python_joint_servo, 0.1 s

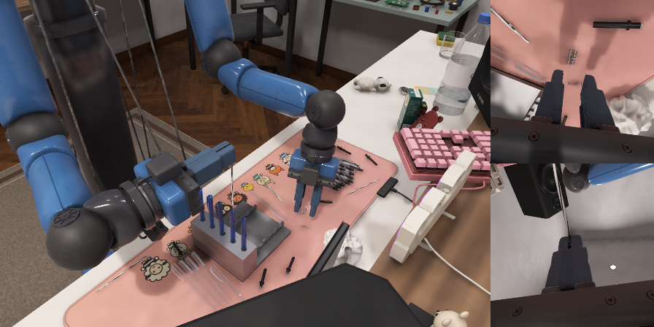R joints 15 6 97 97 -94 -77, 497 -101 1039, 18 98 10, -98 18 0, 2. L joints -8 14 84 13 -91 -62, 538 104 789, 8 -24 -97, 94 33 0, 24. Torso joints 674. Base. Camera 792 -404 1375, -50 58 -64, 76 65 1
right.servo_j([0.269, 0.101, 1.689, 1.686, -1.638, -1.339])
right.gripper.move(0.002)
left.servo_j([-0.134, 0.242, 1.468, 0.226, -1.590, -1.080])
left.gripper.move(0.024)
torso.move(0.674)
base.move(0.000, 0.000, 0.000)

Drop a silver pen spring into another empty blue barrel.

right.servo_j([0.271, 0.098, 1.670, 1.685, -1.642, -1.360])
right.gripper.move(0.000)
left.servo_j([-0.139, 0.243, 1.438, 0.224, -1.559, -1.069])
left.gripper.move(0.013)
